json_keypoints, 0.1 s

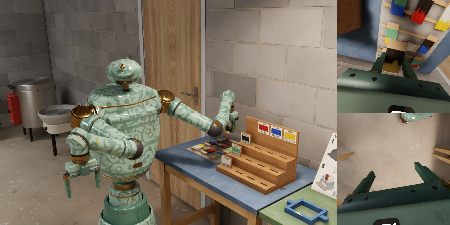R 407 -399 995, 0 0 -100, 0 100 0, 110. L 173 670 931, 0 14 -99, -100 -2 0, 44. Base. Camera 1594 -861 1663, -77 57 -29, 60 80 -3
{"right": {"points": [406.6, -398.7, 1114.7, 406.7, -463.9, 994.8, 406.7, -333.9, 994.6]}, "left": {"points": [173.1, 653.5, 1049.5, 141.3, 669.5, 930.5, 205.3, 670.6, 930.8]}, "base": [0.0, 0.0, 0.000]}

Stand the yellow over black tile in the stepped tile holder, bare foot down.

{"right": {"points": [406.8, -399.2, 1114.5, 406.8, -464.2, 994.5, 406.8, -334.2, 994.5]}, "left": {"points": [206.1, 607.6, 1073.6, 178.0, 635.1, 957.0, 233.2, 635.6, 956.8]}}
